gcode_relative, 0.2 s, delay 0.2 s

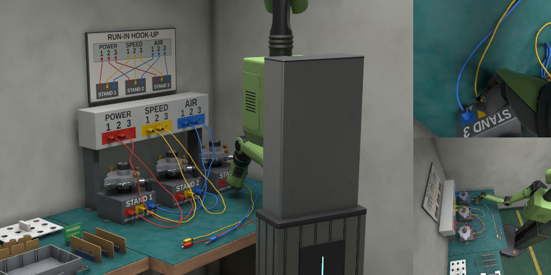R 682 -199 44, 84 -34 -41, -23 46 -86, 0, tips 16 36 124, 16 57 126, 7 45 63, -10 44 55. Base. Camera -1448 896 733, 89 -40 -21, -41 -91 -1

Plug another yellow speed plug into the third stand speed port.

G91 G1 X2.2 Y2.1 Z-0.3 A0.7 B0.2 C-0.5 S0.4
